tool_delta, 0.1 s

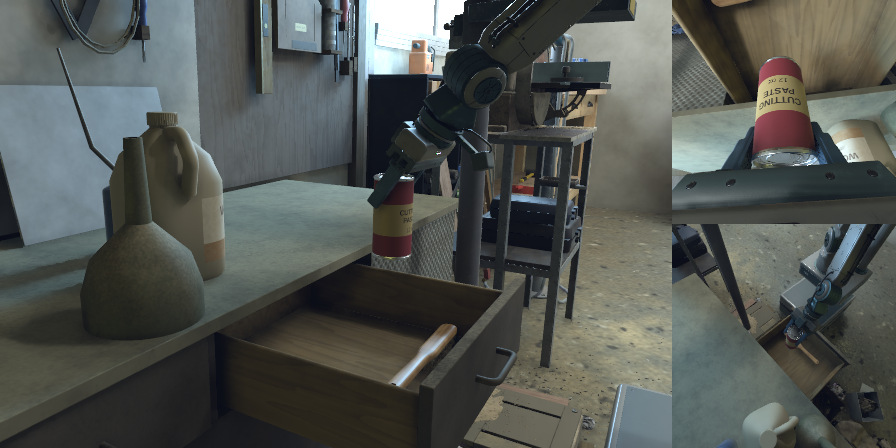R 84 160 869, -49 81 33, -56 0 -83, 61. Camera 434, 0 23 97, 100 -1 0

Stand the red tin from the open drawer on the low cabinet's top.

R460467522500500499490
